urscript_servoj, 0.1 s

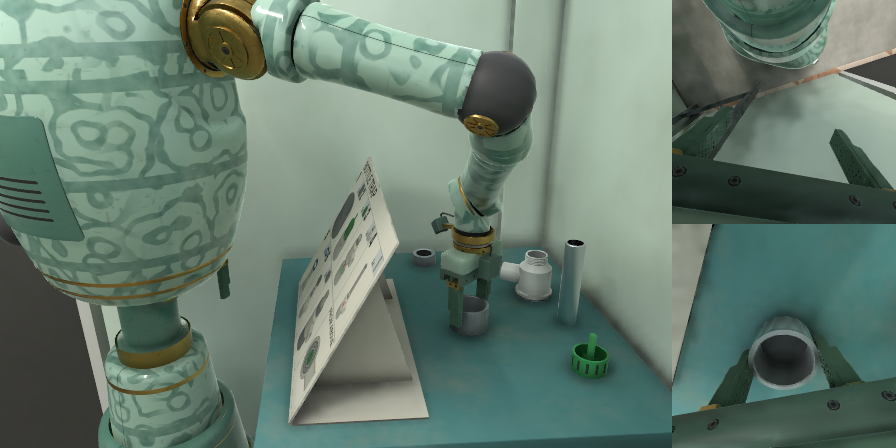R joints 28 78 -70 100 -128 59 -61, 287 -465 32, -1 0 -100, 95 -30 -1, 65. L joints -18 -1 -31 112 28 -116 67, 203 77 -3, 0 -1 -100, 0 100 -1, 110. Torso joints 452. Base. Camera -561 -718 537, 80 48 -36, 50 -86 -4
servoj([0.4955, 1.3610, -1.2241, 1.7370, -2.2374, 1.0246, -1.0601]) # right
rq_move(104) # right
servoj([-0.3088, -0.0132, -0.5480, 1.9500, 0.4813, -2.0160, 1.1731]) # left
rq_move(0) # left
set_torso([0.452])
set_base([0.000, 0.000, 0.0000])

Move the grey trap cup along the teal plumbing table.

rq_move(127) # right
set_base([0.000, 0.000, 0.0006])
